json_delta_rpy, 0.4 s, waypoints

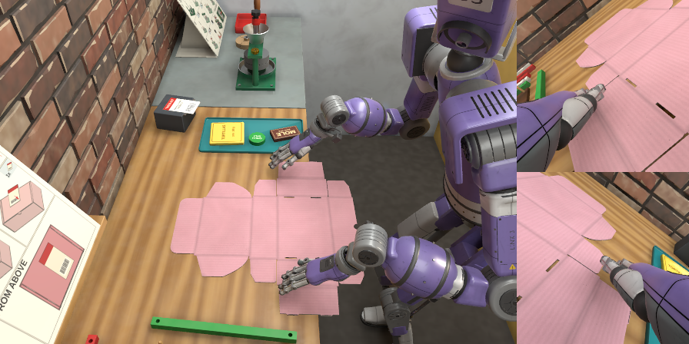R 382 -175 809, -13 1 -99, 99 0 -13, 27, tips 55 104 74, 27 143 96, 4 149 107, -18 145 97. L 350 255 801, -13 1 -99, -99 11 13, 28, tips 55 -104 74, 27 -143 97, 4 -150 106, -18 -145 97. Base. Camera 482 849 1752, 3 -73 -69, -100 -3 -1

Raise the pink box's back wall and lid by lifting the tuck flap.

{"right": {"position": {"x": 116.7, "y": -2.4, "z": 32.8}, "rotation": {"roll": 3.2, "pitch": -4.4, "yaw": 1.6}, "grip": 0.29, "thumb": {"thumb_x": -0.1, "thumb_y": -0.1, "thumb_z": 0.0}, "index": {"index_x": 0.1, "index_y": -0.3, "index_z": 0.7}, "middle": {"middle_x": 0.1, "middle_y": 4.5, "middle_z": -5.2}, "ring": {"ring_x": 0.1, "ring_y": -0.1, "ring_z": 0.8}}, "left": {"position": {"x": -86.0, "y": -34.4, "z": 1.7}, "rotation": {"roll": -1.2, "pitch": -4.2, "yaw": -29.3}, "grip": 0.31, "thumb": {"thumb_x": -0.2, "thumb_y": 0.0, "thumb_z": 0.1}, "index": {"index_x": 0.0, "index_y": 0.5, "index_z": 0.4}, "middle": {"middle_x": 0.4, "middle_y": -4.0, "middle_z": -4.0}, "ring": {"ring_x": 0.1, "ring_y": 0.6, "ring_z": 0.7}}, "base": {"forward": 0.0, "left": -0.2, "turn_left": 0.0}}
